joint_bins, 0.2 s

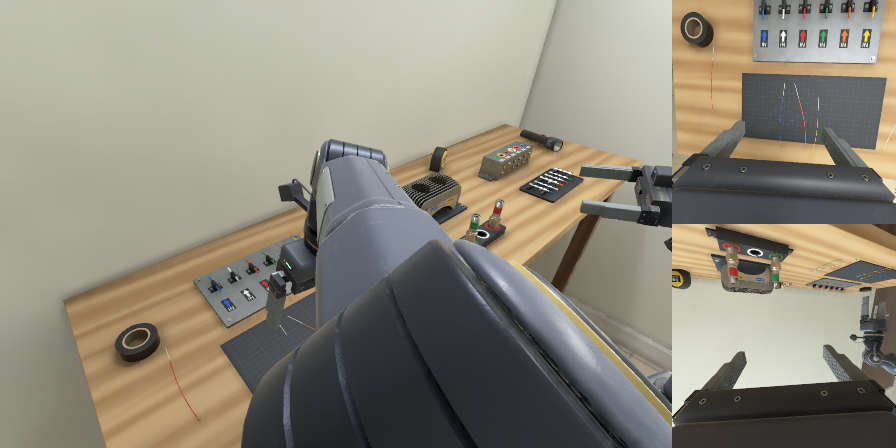R joints 44 -21 -7 146 88 64 32, 347 -264 208, 92 38 -11, -39 91 -10, 110. L joints 22 32 47 93 124 -72 38, 517 207 106, 21 12 -97, -3 -99 -13, 110. Torso joints 442. Camera 209 420 499, 63 -54 -56, -64 -77 1

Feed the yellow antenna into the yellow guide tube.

128 129 128 128 128 128 127 255 124 144 137 116 133 113 134 255 129
